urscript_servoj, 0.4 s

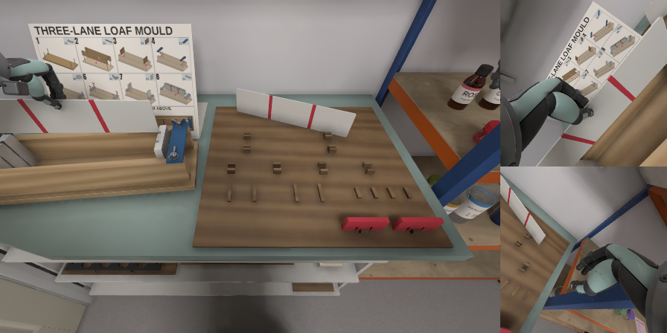R joints 124 106 -93 111 116 -88 67, 480 -400 282, 0 0 -100, 99 -17 0, 21, tips 13 22 105, 20 56 105, 6 56 105. L joints 67 94 -44 108 91 -72 56, 556 389 206, 16 11 -98, -99 3 -16, 0, tips 13 -34 103, 18 -43 105, 4 -42 105. Torso joints 210. Base. Head 0 40. Camera 163 0 468, 65 0 -76, 0 -100 0
servoj([2.1572, 1.8524, -1.6168, 1.9330, 2.0167, -1.5273, 1.1675]) # right
rq_move(188) # right
set_thumb([0.013, 0.022, 0.105]) # right
set_index([0.020, 0.056, 0.105]) # right
set_middle([0.006, 0.056, 0.105]) # right
servoj([1.1732, 1.6484, -0.7759, 1.8816, 1.5951, -1.2511, 0.9743]) # left
rq_move(255) # left
set_thumb([0.013, -0.034, 0.103]) # left
set_index([0.018, -0.043, 0.105]) # left
set_middle([0.004, -0.042, 0.105]) # left
set_torso([0.210])
set_base([0.000, 0.000, 0.0000])
set_head([0.0000, 0.6991])

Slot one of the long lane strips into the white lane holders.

set_middle([0.006, 0.057, 0.105]) # right
servoj([1.1499, 1.6457, -0.7815, 1.8910, 1.5628, -1.2249, 0.9838]) # left
set_thumb([0.015, -0.066, 0.083]) # left
set_index([0.015, -0.019, 0.090]) # left
set_middle([0.005, -0.029, 0.097]) # left
set_base([0.000, 0.000, 0.0001])
set_head([-0.0015, 0.6986])
